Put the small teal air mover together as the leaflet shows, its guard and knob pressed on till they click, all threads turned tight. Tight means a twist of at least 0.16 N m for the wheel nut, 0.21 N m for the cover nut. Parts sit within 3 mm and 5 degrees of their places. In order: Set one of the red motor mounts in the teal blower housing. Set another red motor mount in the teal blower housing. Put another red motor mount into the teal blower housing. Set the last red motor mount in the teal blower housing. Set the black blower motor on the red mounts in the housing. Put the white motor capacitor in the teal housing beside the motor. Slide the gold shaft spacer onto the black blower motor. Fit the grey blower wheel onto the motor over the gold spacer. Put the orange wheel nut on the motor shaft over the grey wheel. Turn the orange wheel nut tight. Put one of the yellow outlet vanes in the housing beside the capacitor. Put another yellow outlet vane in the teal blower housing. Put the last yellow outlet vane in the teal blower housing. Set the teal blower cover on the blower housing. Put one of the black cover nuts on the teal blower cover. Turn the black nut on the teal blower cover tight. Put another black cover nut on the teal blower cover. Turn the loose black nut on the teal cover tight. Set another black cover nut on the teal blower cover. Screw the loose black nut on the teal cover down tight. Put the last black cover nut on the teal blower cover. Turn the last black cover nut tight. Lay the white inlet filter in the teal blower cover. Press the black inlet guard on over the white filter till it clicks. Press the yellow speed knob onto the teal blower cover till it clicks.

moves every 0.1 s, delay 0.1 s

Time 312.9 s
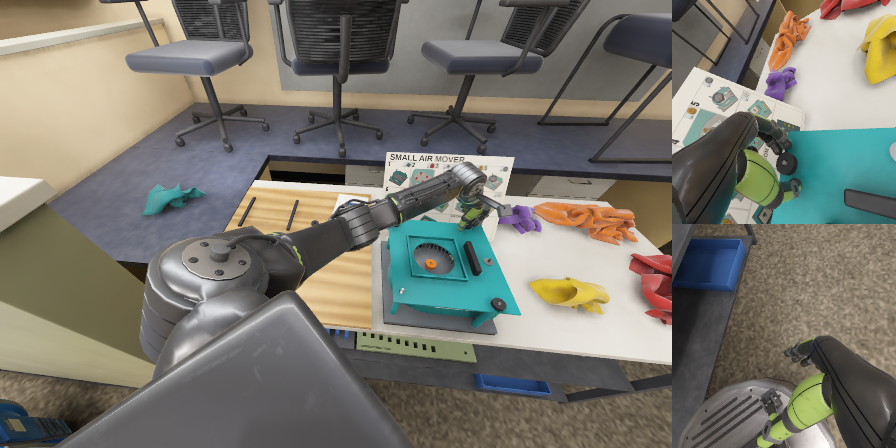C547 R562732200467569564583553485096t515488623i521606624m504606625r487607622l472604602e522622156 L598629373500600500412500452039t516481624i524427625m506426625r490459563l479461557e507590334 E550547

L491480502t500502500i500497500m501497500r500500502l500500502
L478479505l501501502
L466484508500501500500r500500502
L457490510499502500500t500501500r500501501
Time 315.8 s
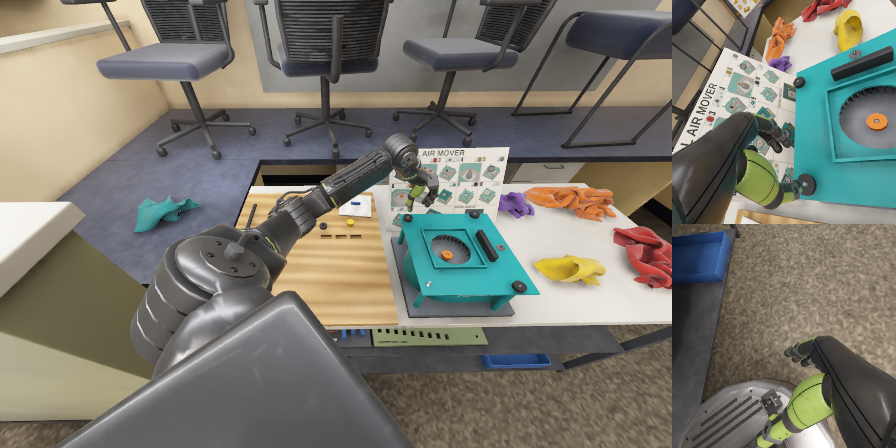C547 R562732200467569564583554485096t515488623i521606624m504606625r487607622l472604602e522622156 L559617382500600500410500456044t515483624i524424625m507424625r490460566l479461559e472594344 E550547

hold
hold
hold
hold
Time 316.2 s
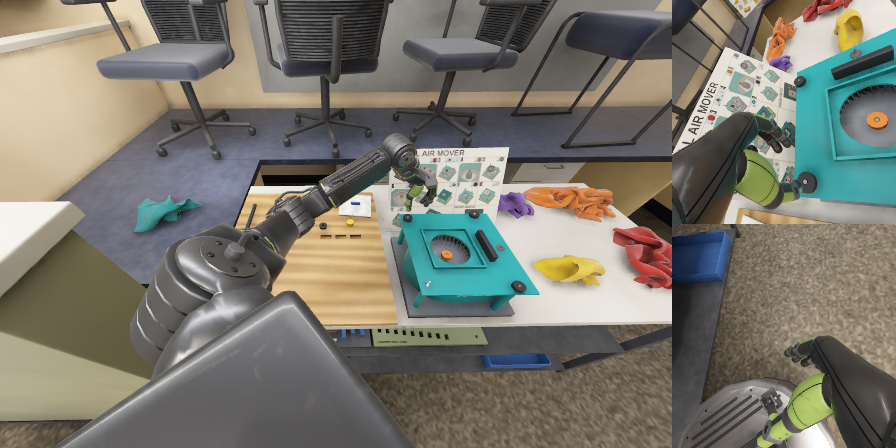C547 R562732200467570564583553485096t515488623i521606624m504606625r487607622l472604602e523622156 L559616382500600500410500456044t515483624i524424625m507424625r490460566l479461559e473594345 E550547

L492502501500497500500
L481505504500493500500
L468509507500488500500
L460512509500485500500
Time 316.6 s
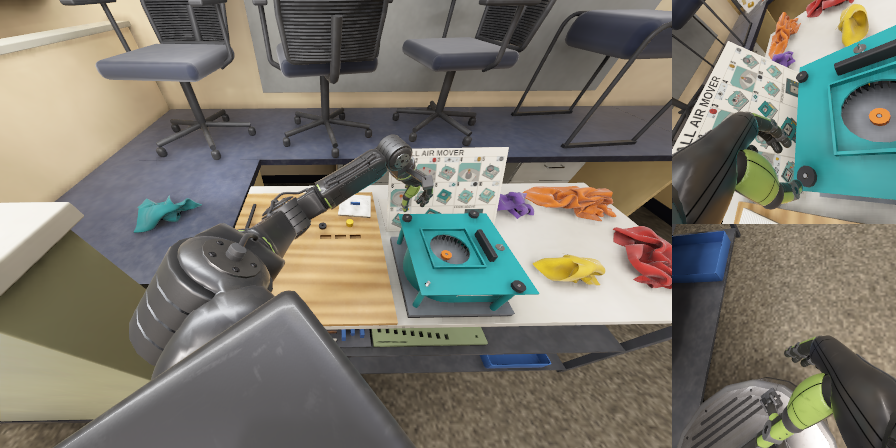C547 R562732200467569564583553485096t515488623i521606624m504606625r487607622l472604602e522622156 L555618383500600500413500452044t515483624i524424625m507424625r490460566l479461559e468595344 E550547

L455515510500483500500
L453516511500482500500
L452516511500482500500
L452515511499482500500
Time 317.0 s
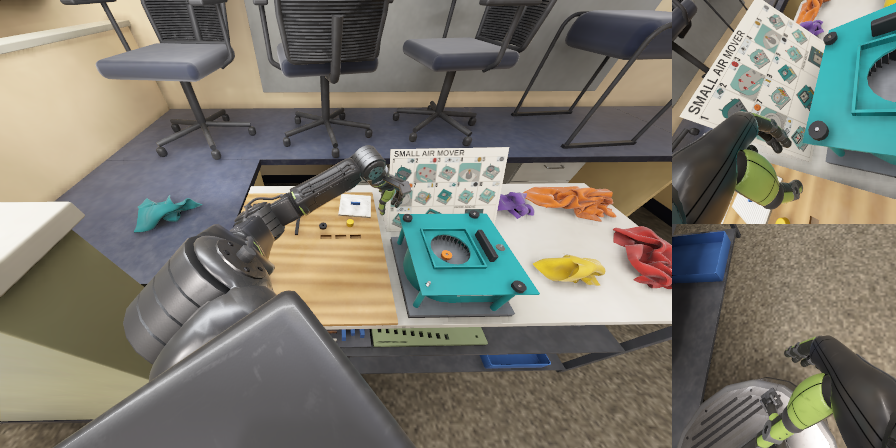C547 R562732200467569564583553485096t515488623i521606624m504606625r487607622l472604602e522622155 L537624388500600500427501432044t515483624i524424625m507424625r490460566l479461559e452597341 E550547

L452516511499482501500
L453516511500482501500
L453516511500482501500
L453515511500482500500
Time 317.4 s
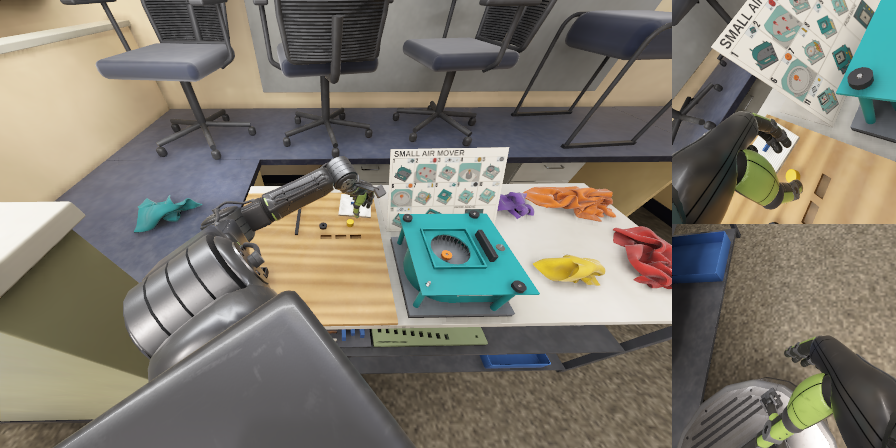C547 R562732200467569564583553485096t515488623i521606624m504606625r487607622l472604602e522622156 L516631393500600500448500415044t515483624i524424625m507424625r490460566l479461559e437596337 E550547

L452516511500481500500
L454516511500482501500
L458519510500484501500
L466522508500486501500
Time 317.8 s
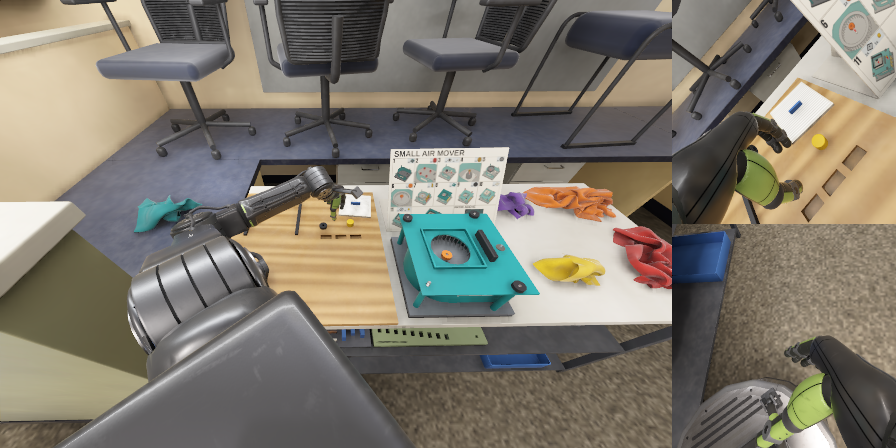C547 R562732200467569564583553485096t515488623i521606624m504606625r487607622l472604602e523622156 L498637397501600500470501405044t515483624i524424625m507424625r490460566l479461559e426594331 E550547

L480523504500492501500
L494521501500497501500
L500513500
hold
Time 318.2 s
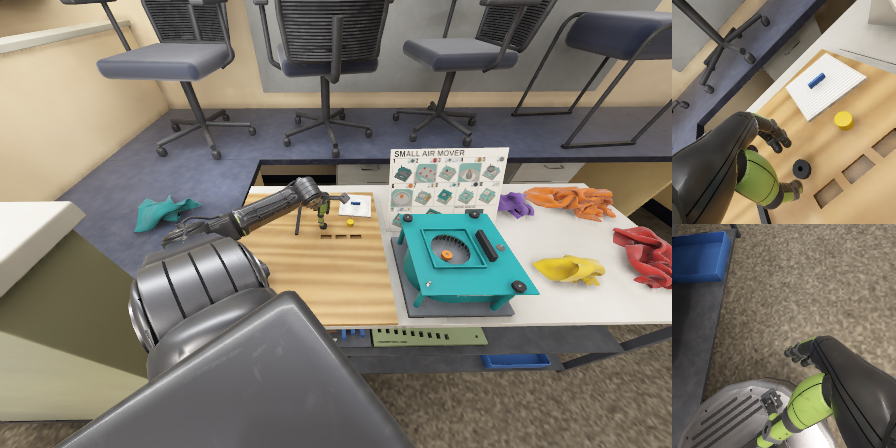C547 R562732200467569564583553485096t515488623i521606624m504606625r487607622l472604602e523622156 L486647400500600500485500401044t515483624i524424625m507424625r490460566l479461559e424597326 E550547

hold
L501499499
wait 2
L502499499
L503499499
hold
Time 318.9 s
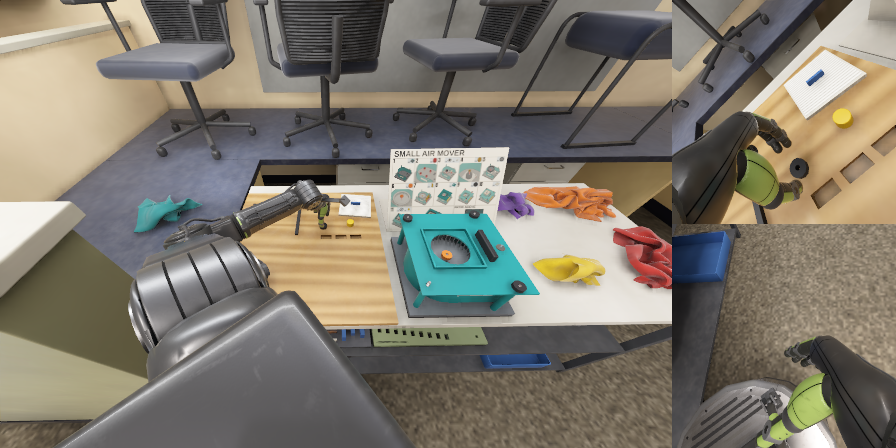C547 R562732200467570564583553485096t515488623i521606624m504606625r487607622l472604602e523622156 L486648400500600500485500401044t515483624i524424625m507424625r490460566l479461559e424598326 E550547

hold
hold
L500508501
L499515502
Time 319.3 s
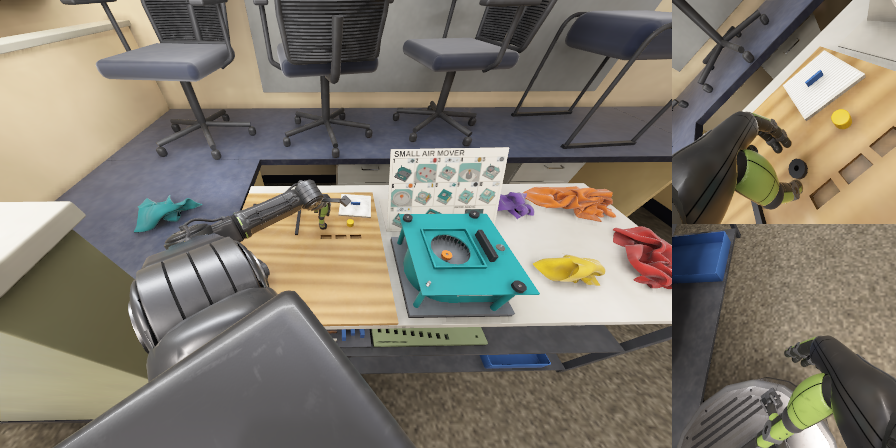C547 R562732200467569564583553485096t515488623i521606624m504606625r487607622l472604602e523622156 L487649400500600500485500401044t515483624i524424625m507424625r490460566l479461559e424598326 E550547

L500517502
L501514501t500495500i500505500m500504500
L501511499
L501507499t500495500i500505500m500504500
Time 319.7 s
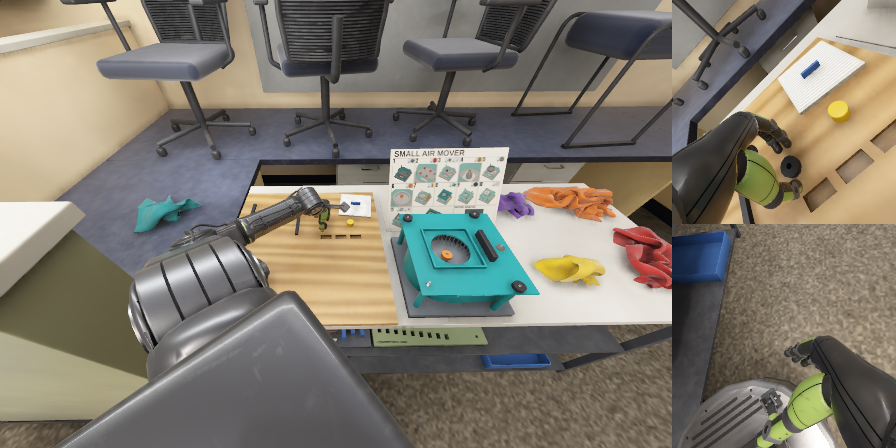C547 R562732200467570564583553485096t515488623i521606624m504606625r487607622l472604602e523622156 L486655401500600500485500401043t515482624i524425625m507424625r490460566l479461559e426601325 E550547

L501503499t500495500i500505500m500504500
Li500505500m500504500
Lt500496500i500505500m500504500
Lt500496500i500505500m500504500
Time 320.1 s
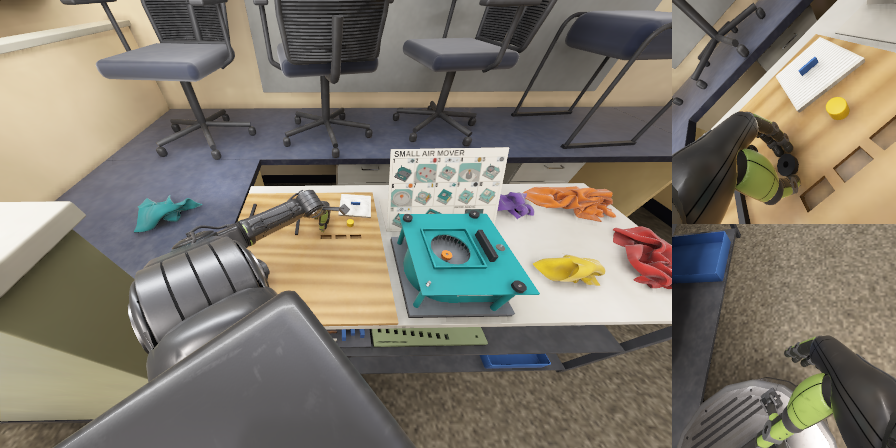C547 R562732200467569564583553485096t515488623i521606624m504606625r487607622l472604602e523622156 L486657401500600500486500401029t515475625i524433625m507430625r490460566l479461559e426602325 E550547

Lt500495500i500505500m500504500
L501500500t499500500i500505500m500504500
Lt500495499i499502500m500501500
Lt501489497i499504499m499503499r500499498l500499498
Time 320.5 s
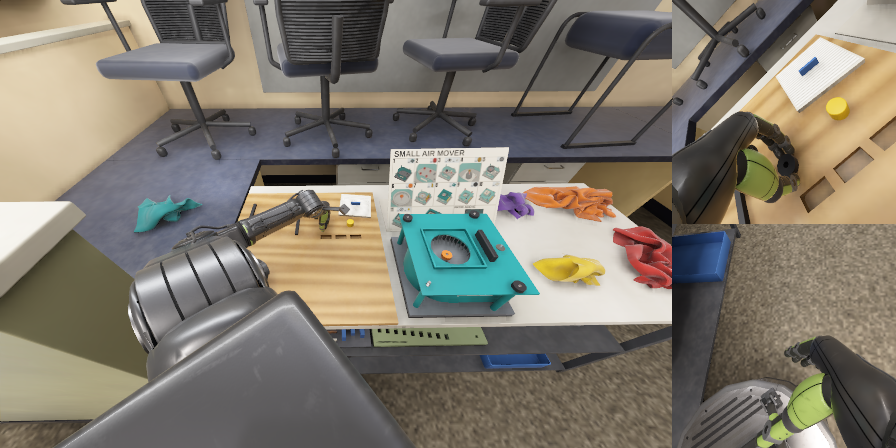C547 R562732200467569564583553485096t515488623i521606624m504606625r487607622l472604602e523622156 L486657401500600500486500401025t515475625i524437626m507434625r490460566l479461559e426602325 E550547

Lt502482495i498505498m499505498r500500497l501500497
Li499507497
Lt501483495i499509497m500508497r500500497l501499498
Lt501487497i499508498m500507498r500500497l501500498
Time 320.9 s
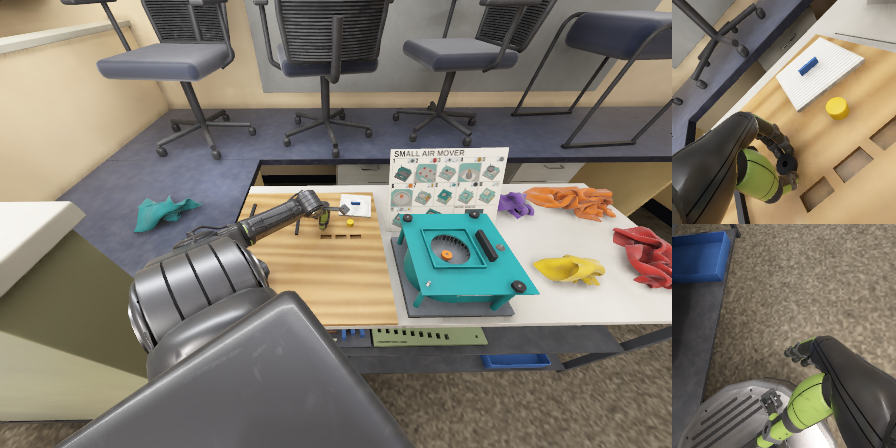C547 R562732200467569564583553485096t515488623i521606624m504606625r487607622l472604602e523622156 L486657401500600500486500401022t515472624i524436625m506433625r490460563l479461557e426602325 E550547

L501494499t501489497i499506498m500506498l500500498
L501485499r500500497l500500498
L506478495500503500500l500500498
L513475486500509500500i499506499r500499497l500499498
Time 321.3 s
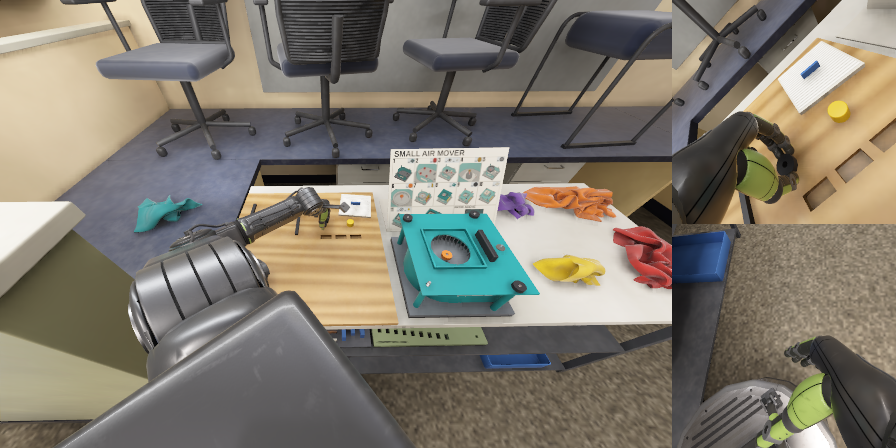C547 R562732200467570564583553485096t515488623i521606624m504606625r487607622l472604602e523622156 L486654400500600500485500401022t515472624i524437625m506433625r490460560l479460554e426601325 E550547

L521477477500514500500
L526481471500516500500
L528484468500518500500t501487497i499507498r500499498l500499499
L528485468500518500500t501485496m500507497
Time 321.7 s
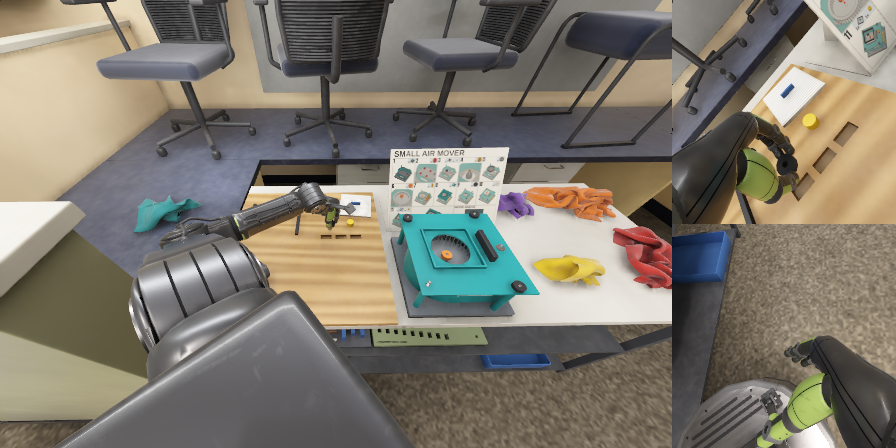C547 R562732200467569564583553485096t515488623i521606624m504606625r487607622l472604602e523622156 L494646392500600501468500405022t515472624i524437626m506433625r490459558l479460552e422597326 E550547

L528485468500518500500t502484496i498508497m500508497r500499499l500499499
L529485468499518500500r500499499l500499499
L529485469499519500500t502485497i498507498m500507498
L529485469500519500500t502484496r499499499
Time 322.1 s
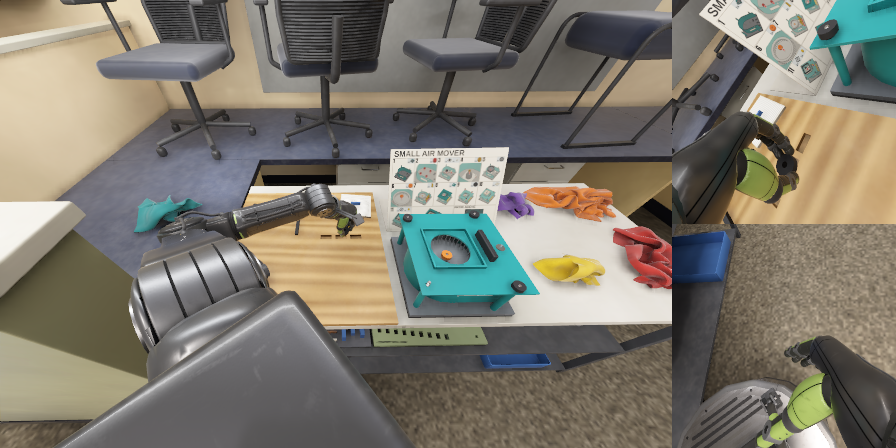C547 R562732200467569564583553485096t515488623i521606624m504606625r487607622l472604602e523622156 L507639376500600500441500419021t515472624i524437625m506434625r490458556l478458551e422594328 E550547

L529485468500518499500m500508497
L529485468500518499500t501487496i499507498m500507497
L529485468499518500500t501485496i499508498m500508497r500499500
L529485468500518500500
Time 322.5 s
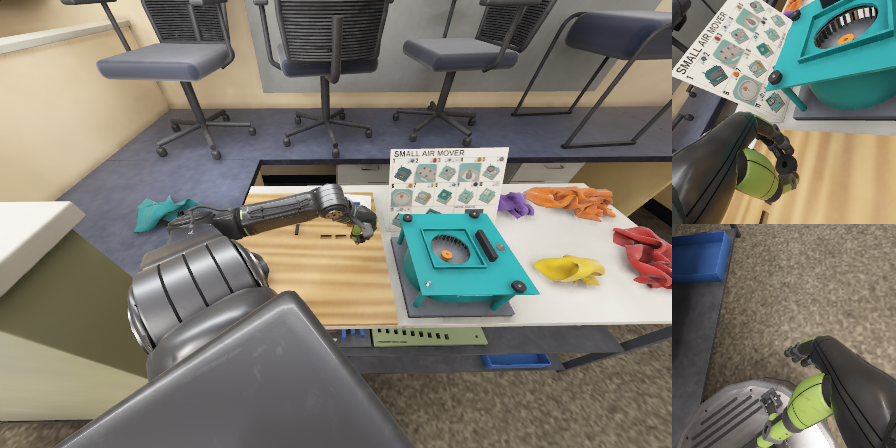C547 R562732200467569564583553485096t515488623i521606624m504606625r487607622l472604602e523622156 L519633363500600501421500438021t515472624i523437625m506434625r489457556l478458551e425593331 E550547

L530484468500518500500t501489497i499505498m500506498
L529485468500518500500
L529485468499519500500
L529485468499519500500
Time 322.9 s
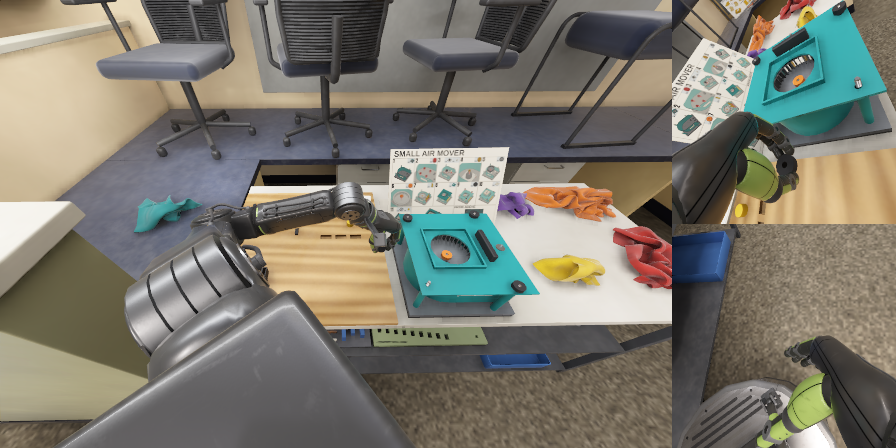C547 R562732200467569564583553485096t515488623i521606624m504606625r487607622l472604602e522622156 L531627349499600501408500461022t515472624i524437625m506434625r490457556l478458551e434595336 E550547

L529484468500518499500t502487497
L528485468500518499500t502488497
L528485468500518500500
L528485468500518500500
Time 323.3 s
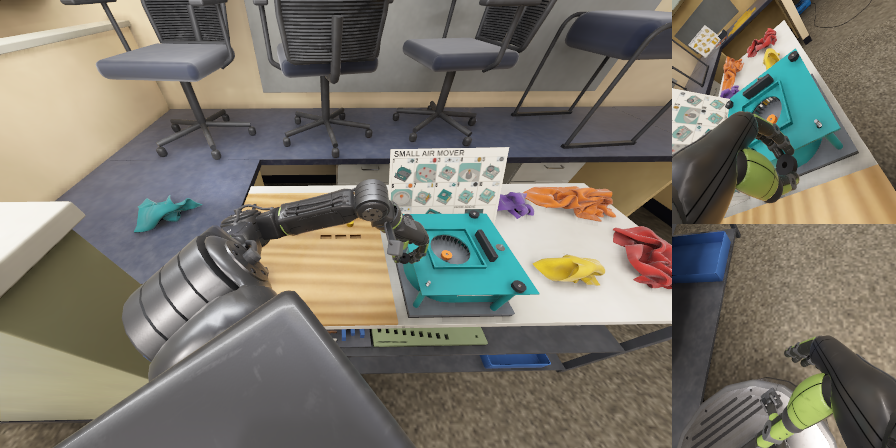C547 R562732200467569564583553485096t515488623i521606624m504606625r487607622l472604602e522622156 L543621336500600500401500488022t515472624i524437625m506434625r490457556l478458551e447599339 E550547

L527488469500517500500
L525494472500516500500
L518503480500512500500
L509513490
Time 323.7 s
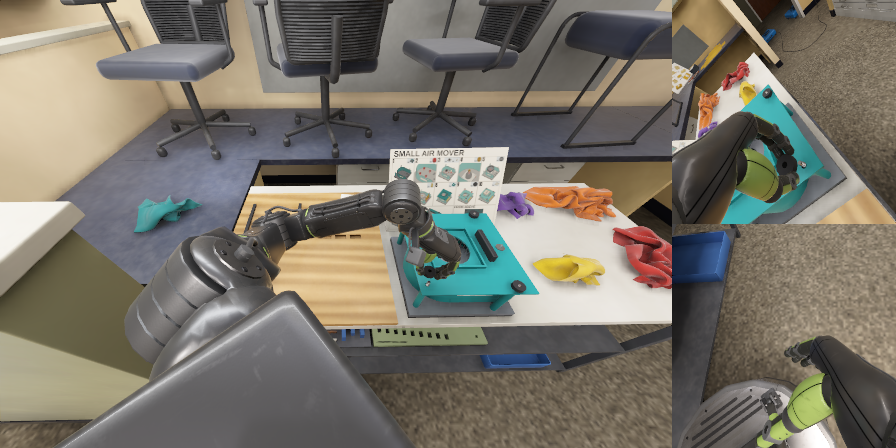C547 R562732200467569564583553485096t515488623i521606624m504606625r487607622l472604602e522622156 L554618323500600501401500513022t515472624i524437625m506434625r490457556l478458551e463601340 E550547

L502515498
L499509500
L499502500500500499500
hold
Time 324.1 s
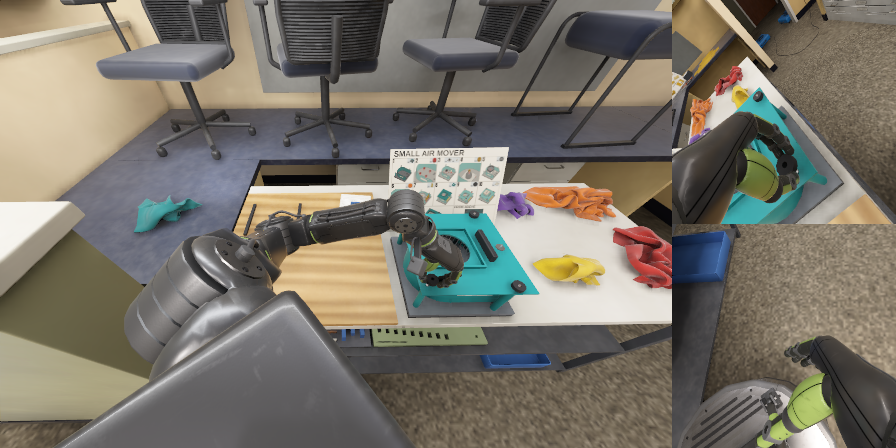C547 R562732200467569564583553485096t515488623i521606624m504606625r487607622l472604602e522622156 L555622322500600501401500515022t515472624i524437625m506434625r490457556l478458551e464603339 E550547

L500499500
hold
hold
L499499501
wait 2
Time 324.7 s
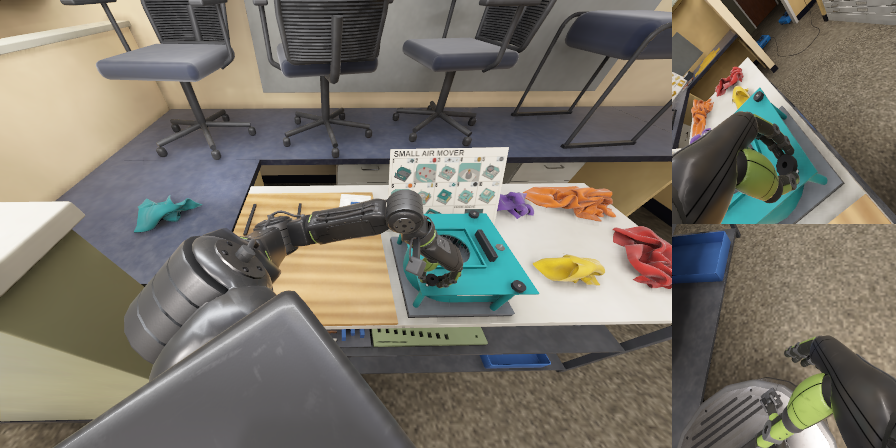C547 R562732200467569564583553485096t515488623i521606624m504606625r487607622l472604602e522622156 L555622322500600501401500515022t515472624i524437625m506434625r490457556l478458551e464603339 E550547

hold
L501499501
L501499503
L501501503
L501504502
L500505501
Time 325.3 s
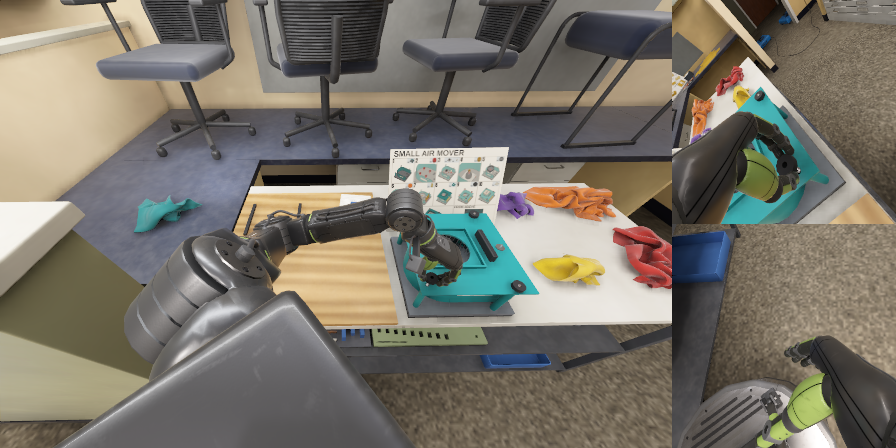C547 R562732200467569564583553485096t515488623i521606624m504606625r487607622l472604602e522622156 L555622323500600501401500515022t515472624i524437625m506434625r490457556l478458551e464603339 E550547

L500505500
L500505500
L500505500
L500505500
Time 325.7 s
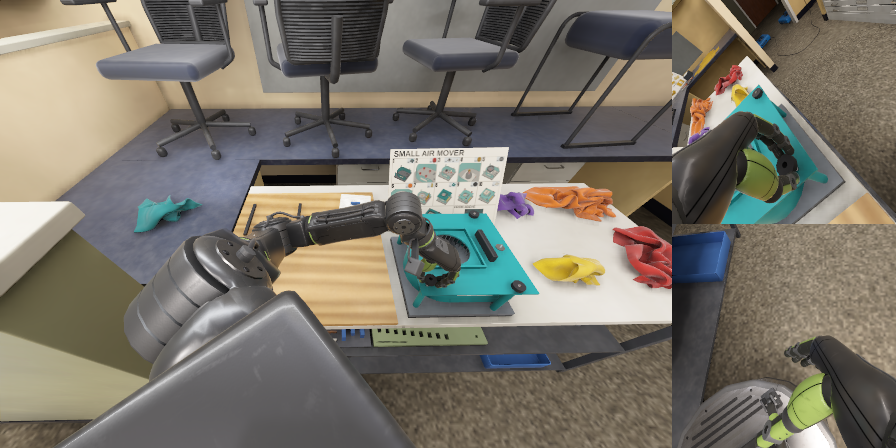C547 R562732200467569564583553485096t515488623i521606624m504606625r487607622l472604602e522622156 L555625323500600501401500515022t515472624i524437625m506434625r490457556l478458551e463604338 E550547

L500505500
L500505500
L501504500
hold
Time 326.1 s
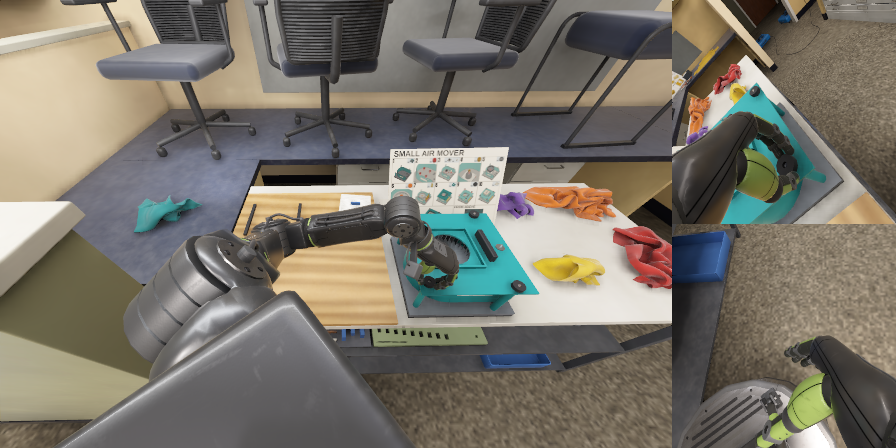C547 R562732200467569564583553485096t515488623i521606624m504606625r487607622l472604602e522622156 L555627323500600501401500515022t515472624i524437625m506434625r490457556l478458551e462605338 E550547

L500499500t500486496i499506499m500507498
hold
hold
hold
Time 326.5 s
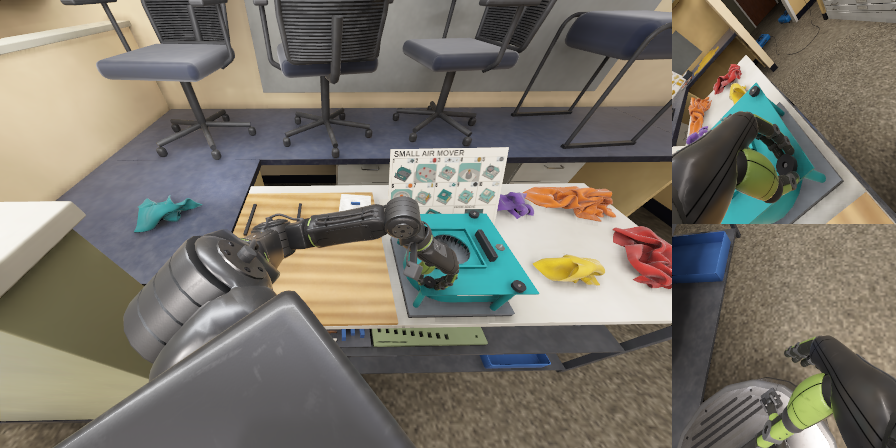C547 R562732200467569564583553485096t515488623i521606624m504606625r487607622l472604602e522622156 L555627323500600501401500515022t515472624i524437625m506434625r490457556l478458551e462605338 E550547

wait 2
Lt500492498i500503499m500504498
Lt500499500i500501500m500501500
Lt500502500i500498500m500498500
Lt500504500i500496500m500496500
Lt500504500i500495500m500495500
hold
Li500495500m500499500r500502503l501502502
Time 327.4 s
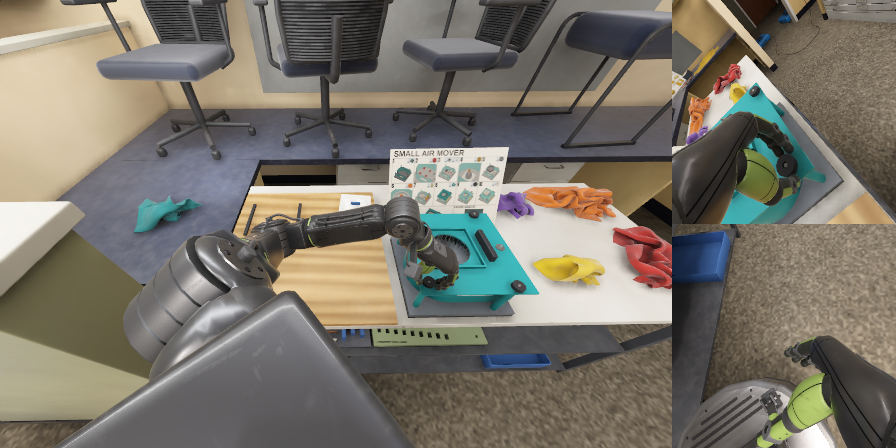C547 R562732200467569564583553485096t515488623i521606624m504606625r487607622l472604602e522622156 L555627323500600501401500515029t515476624i524434626m506430625r490457556l478458551e462605338 E550547

Li500497500r500501503l500501503
L502500496r500502507l501502506
L507500489r500500504l500501503
L510499496500499500500
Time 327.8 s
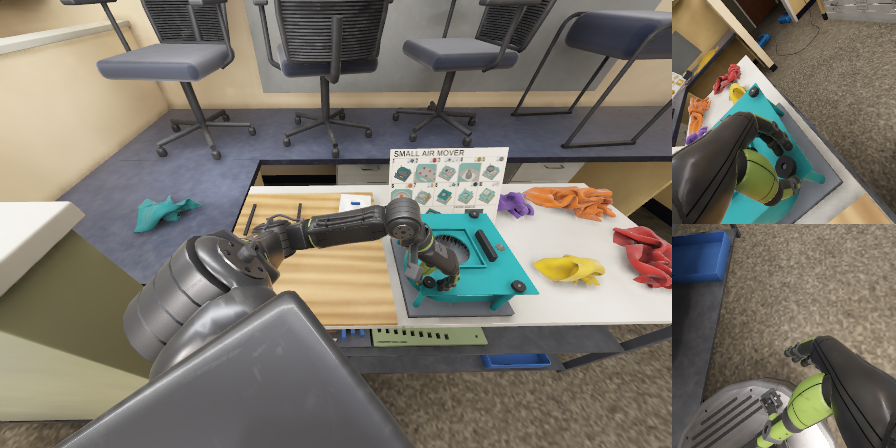C547 R562732200467569564583553485096t515488623i521606624m504606625r487607622l472604602e522622156 L555627323500600501401500515034t515478625i524429626m506429625r490458559l478459554e462605337 E550547

L509499518r500500502l501501503
L501500530500499500500t499498499
L488500525t495494499r500500502
L481500501500499500500r500500502
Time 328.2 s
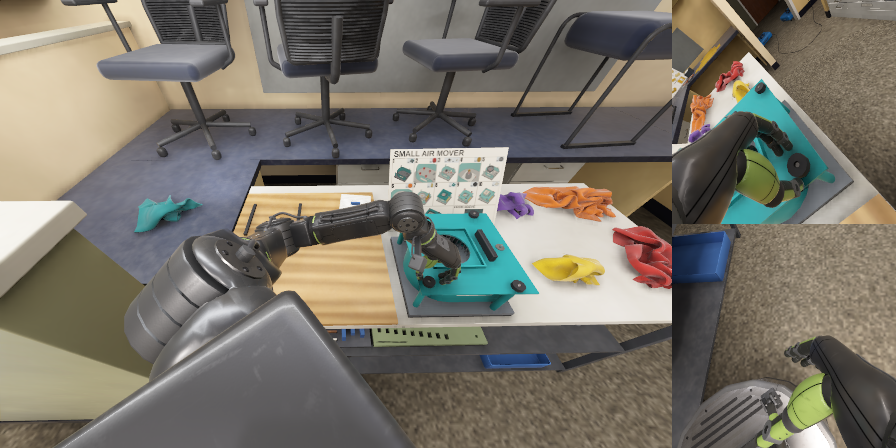C547 R562732200467569564583553485096t515488623i521606624m504606625r487607622l472604602e522622156 L557627329500600500401500514035t516479625i524429626m506429625r490459564l479461558e464604338 E550547

L484500473t500499500l500500501
L496499462r500501501
L512500475i500506499r500501501
L519499502500499500500m500505499
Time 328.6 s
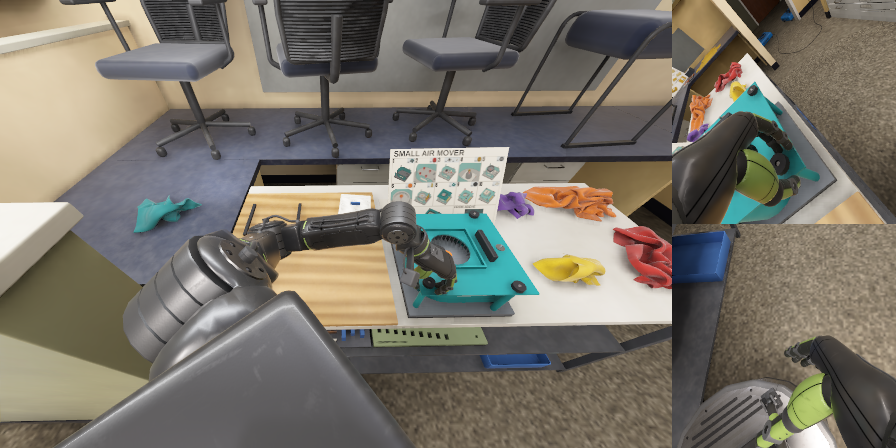C547 R562732200467569564583553485096t515488623i521606624m504606625r487607622l472604602e522622156 L553628319500600501401500513034t515477624i524429626m506427625r490459565l479461559e460605337 E550547

L515500527m500501500
L502500534500499500500i500499500
L487500526t494496499i500499500
L481500501500499500500t496495499
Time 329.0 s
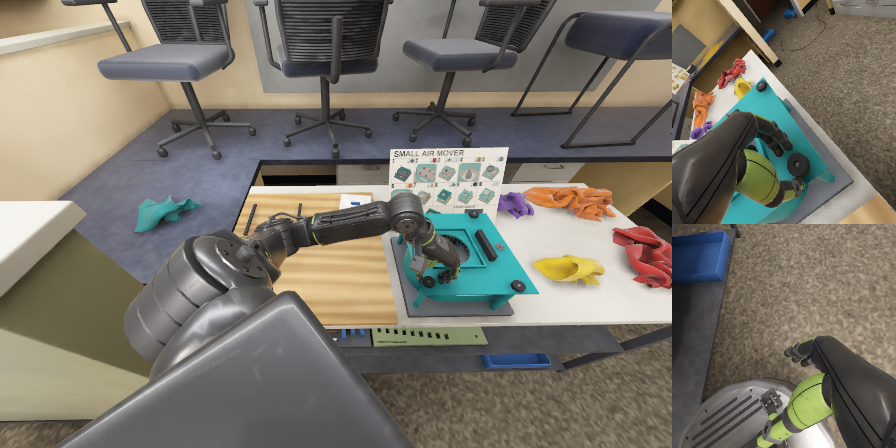C547 R562732200467569564583553485096t515488623i521606624m504606625r487607622l472604602e522622156 L557627329500600501401500511035t516479625i524429625m506429625r490460566l479461559e464604338 E550547

L485499471t499498500
L498499462i500502500
L513500475499500500500t501500500i500507499
L519499502i500502500m501505499
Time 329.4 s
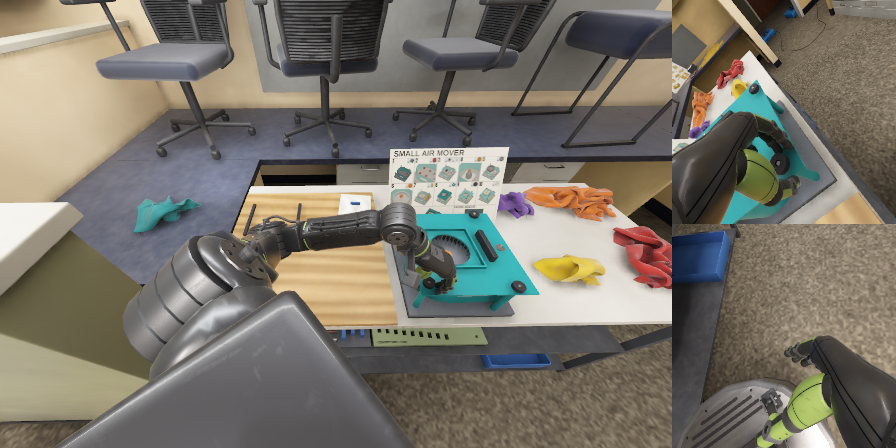C547 R562732200467569564583553485096t515488623i521606624m504606625r487607622l472604602e522622156 L554628319500600501400500510034t514477624i524429625m506427626r490460566l479461559e460605337 E550547

L514499527500499500500m500501500
L502500534
L487500526501499500500t494496500
L481500500500499500500t495495500
